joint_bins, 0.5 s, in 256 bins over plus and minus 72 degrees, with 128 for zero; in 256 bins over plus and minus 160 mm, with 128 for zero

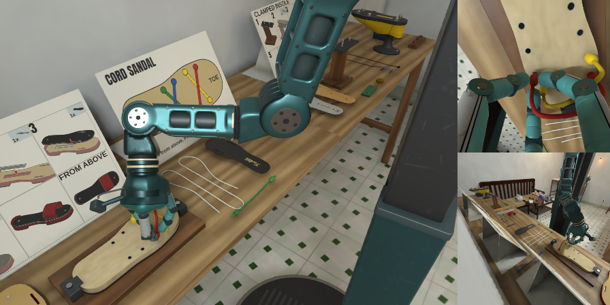R joints -32 6 87 40 -92 92, 326 234 77, 0 0 -100, 52 -85 0, 14, tips 0 -15 152, 13 8 152, -13 8 153. Torso joints 833. Base. Camera -73 564 669, 42 -67 -62, -85 -52 -1

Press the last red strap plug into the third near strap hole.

129 127 129 128 128 128 7 128 131 128 125 126 128 132 125 127 128 128 128 128
